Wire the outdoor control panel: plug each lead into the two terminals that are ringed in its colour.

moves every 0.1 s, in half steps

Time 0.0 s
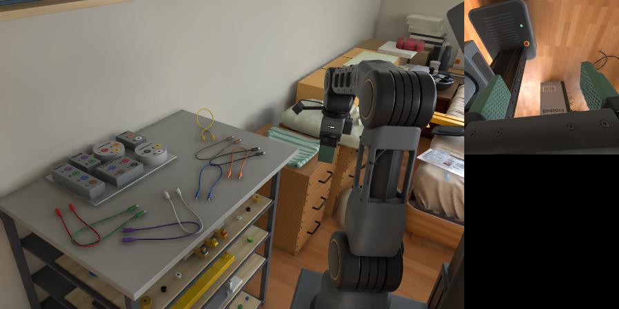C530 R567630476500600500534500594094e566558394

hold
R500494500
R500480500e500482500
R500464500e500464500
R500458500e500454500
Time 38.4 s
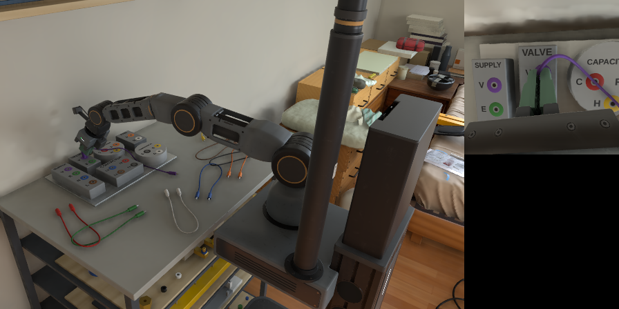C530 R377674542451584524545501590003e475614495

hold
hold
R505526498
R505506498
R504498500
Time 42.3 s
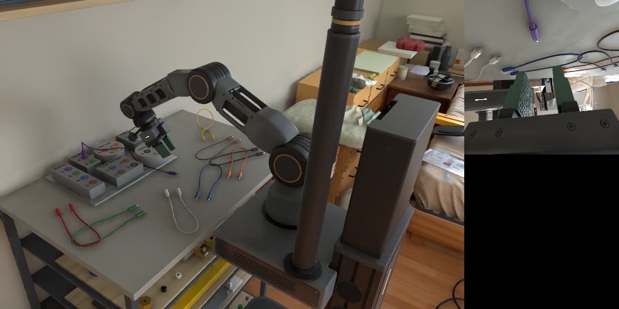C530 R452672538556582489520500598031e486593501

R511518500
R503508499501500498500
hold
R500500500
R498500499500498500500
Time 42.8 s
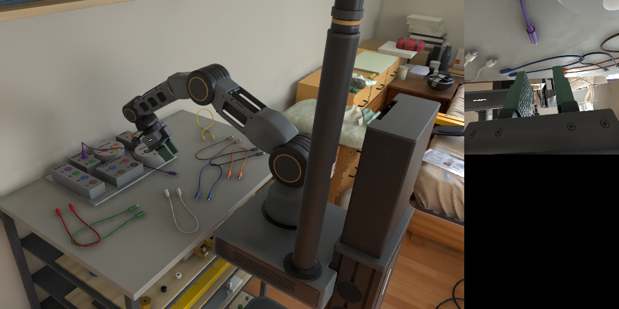C530 R453674538557581488521500598031e486594501

R491502496499492493500
R483506493499484487500
R482514491498482484500
R484518491498484484500
R491512496498490490500
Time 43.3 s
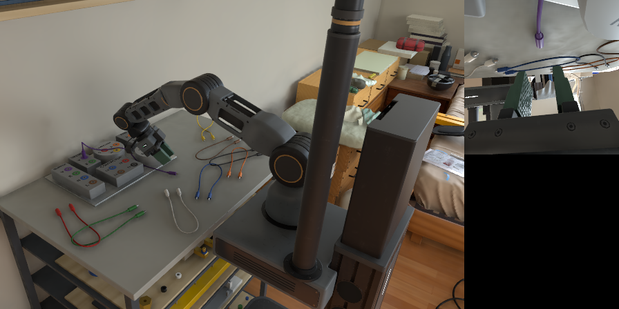C530 R450677537566575494509500600031e481601500

hold
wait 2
R500502500
hold
hold
R500504500
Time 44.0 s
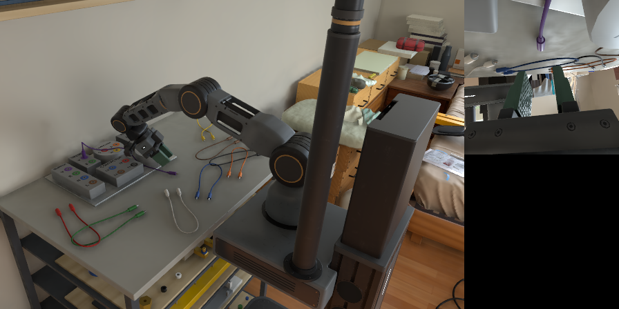C530 R449678536568574495507500600031e481603499

hold
hold
R500500500
hold
R502506501500500500493
R508522501
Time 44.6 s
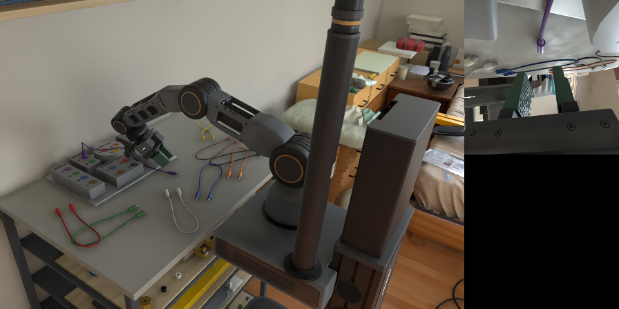C530 R450679536567574495507500600031e480603500

R512538503
R512542503501500498500
R512538503
R511532500
R508524501
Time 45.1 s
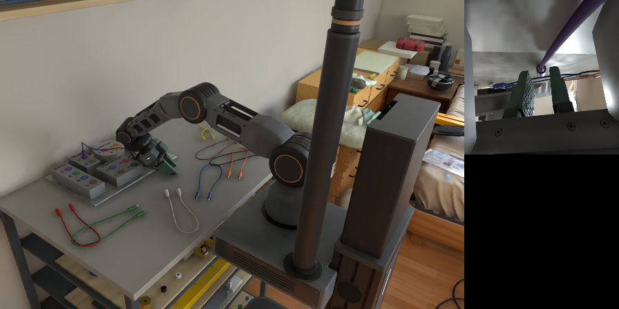C530 R453689537568573495507500600024e480607501

hold
R502506501
hold
hold
R502504501498500499476
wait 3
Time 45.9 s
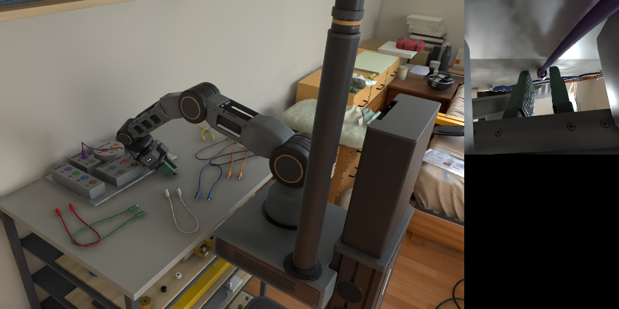C530 R453689537568574496507500600019e480607501

hold
hold
hold
hold
R501490503
R497474503
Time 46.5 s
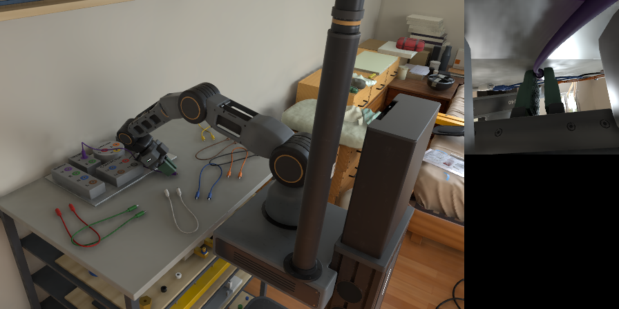C530 R453689537568573495507500600011e480607501

R481446499502498501500
R457430493503498508500
R420432489511498526500
R389448485518498546500
R373464482521500560500
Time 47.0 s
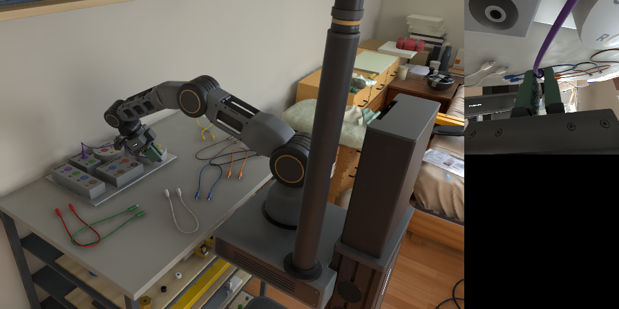C530 R438674535554584502506493600011e480600496

R365476481522504567500
R362484482519510570500
R361486481513512573500
R359488481509514573500
R357490480507516572500
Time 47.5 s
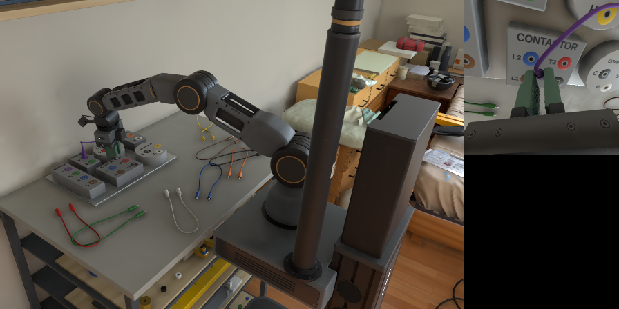C530 R402669529496599514521488597011e478596490

R358494478505516567500
R363496480503514562500
R386504483502508548500
R416512489501502533500
R449518492501500520500
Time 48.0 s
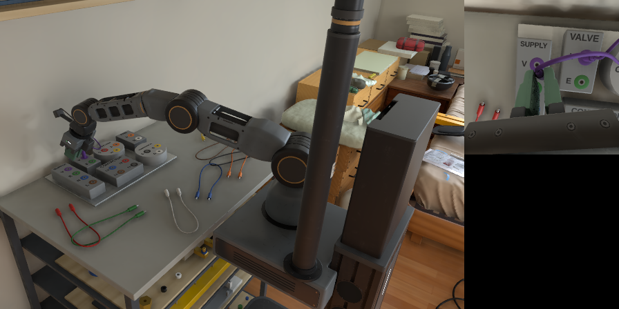C530 R371669524453587518534499594011e472610487

R479520498
R496512500
hold
R500502500
hold
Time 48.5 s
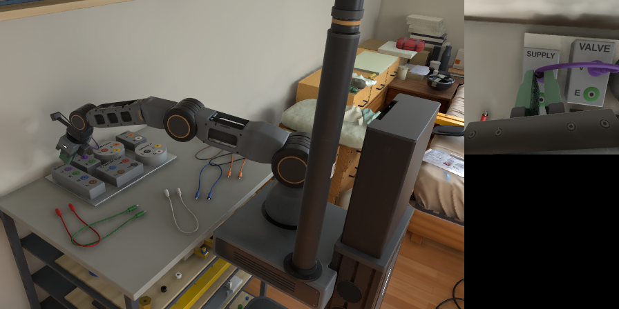C530 R368672524450585518534500594011e471614487

hold
R500512500
R501522503
R501524503
R499514502
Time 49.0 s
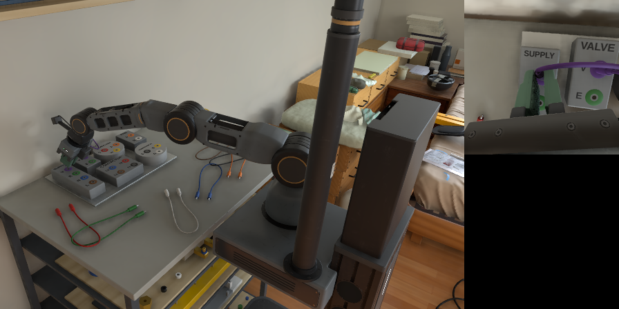C530 R368675524450585518534500594011e471616487

R500510500
R501512498
R505508498
R510508496
R513508495
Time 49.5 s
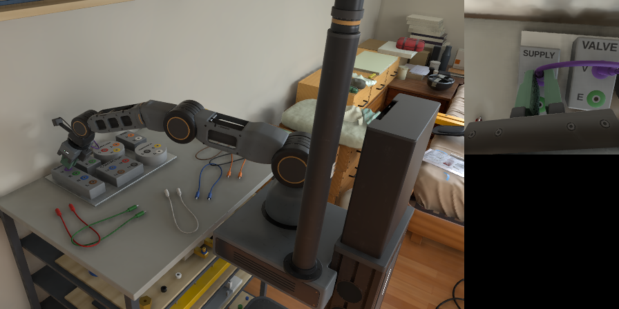C530 R368676524449584518534500594011e471614487

R515508495
hold
hold
hold
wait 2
R504514500
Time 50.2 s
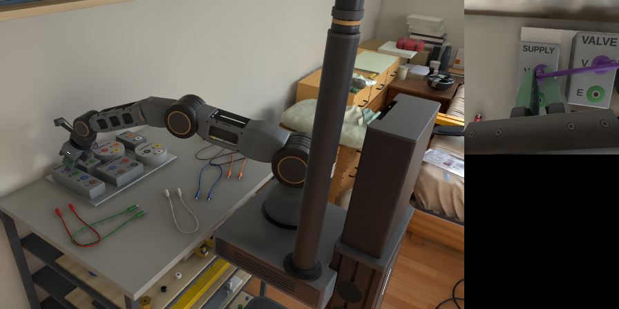C530 R370676523449584518534500594011e472611487

R503520499
R503524499
R503528499
R503530499500500496500
R504532500
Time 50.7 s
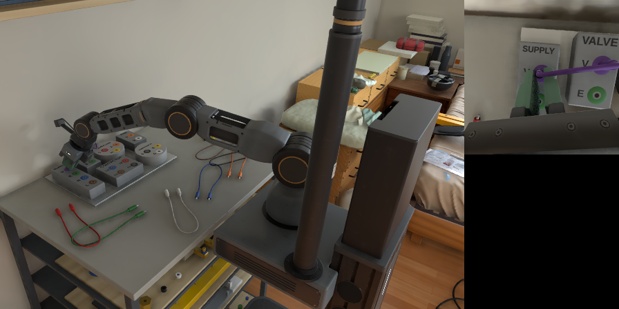C530 R369677523448583519534500594011e472612487

R504534500
R504536500
hold
hold
hold
R507520499
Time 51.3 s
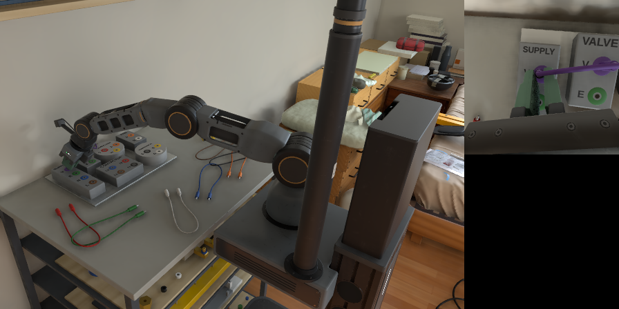C530 R369677523447583519534500594011e472612487

R504506500497500492510
R504502500499500493505
R504502500
hold
hold
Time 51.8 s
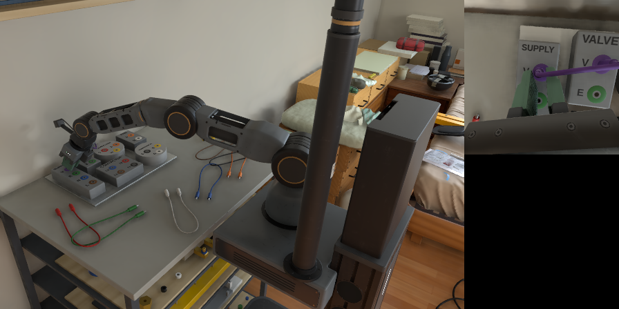C530 R370677523450584519534499594016e472612487

hold
R500498500
R500492500498500499500
R500484500499500497500
R502480501498500495500
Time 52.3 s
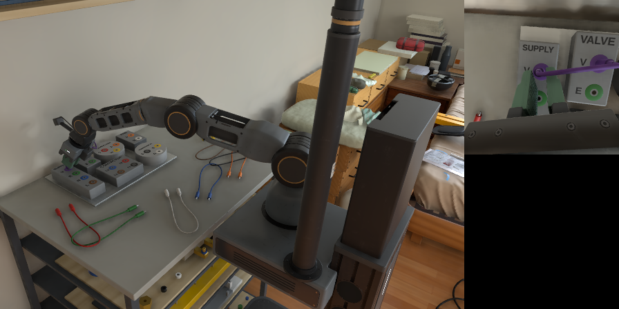C530 R370675523451585518534500594016e472611487

R500480500
hold
R500496500
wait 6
R500500500500500500484
hold
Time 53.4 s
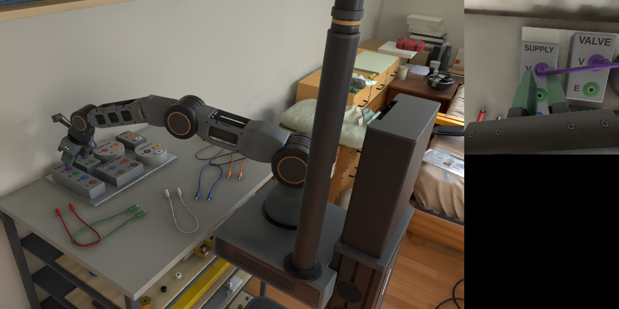C530 R370673523452586517534500594016e472612487

hold
hold
hold
hold
hold
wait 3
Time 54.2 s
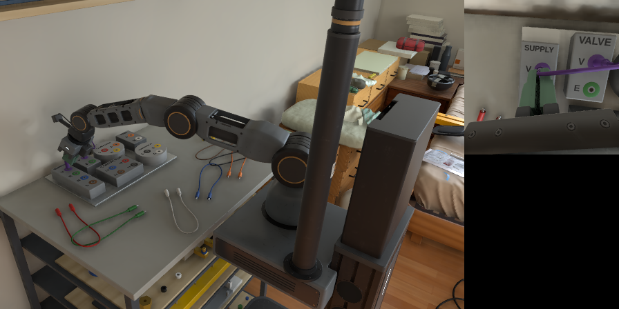C530 R370673523452586517534500594003e472612487

R499502502
R500508500
R500514500
R500518500
R502522501
